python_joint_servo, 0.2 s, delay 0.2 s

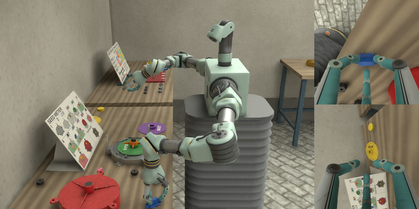R joints 81 66 -79 130 65 -100 -39, 557 -353 235, 79 -21 -58, -35 61 -71, 38, tips 0 -27 147, 23 14 146, -23 13 146. L joints 50 83 -66 117 107 -94 -53, 346 451 38, 0 0 -100, 42 91 0, 38, tips 0 27 147, 23 -13 146, -23 -13 147. Torso joints 372. Base. Camera 255 1487 844, 6 -93 -37, -100 -5 -3
right.servo_j([1.405, 1.147, -1.377, 2.261, 1.142, -1.747, -0.687])
right.gripper.move(0.038)
right.move_thumb(0.000, -0.027, 0.147)
right.move_index(0.023, 0.014, 0.146)
right.move_middle(-0.023, 0.013, 0.146)
left.servo_j([0.876, 1.450, -1.154, 2.038, 1.862, -1.634, -0.925])
left.gripper.move(0.038)
left.move_thumb(0.000, 0.027, 0.147)
left.move_index(0.023, -0.013, 0.146)
left.move_middle(-0.023, -0.013, 0.147)
torso.move(0.372)
base.move(0.000, 0.000, 0.000)

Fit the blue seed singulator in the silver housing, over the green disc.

right.gripper.move(0.037)
right.move_thumb(0.000, -0.027, 0.146)
left.servo_j([0.846, 1.436, -1.167, 2.022, 1.815, -1.588, -0.936])
left.move_index(0.024, -0.014, 0.147)
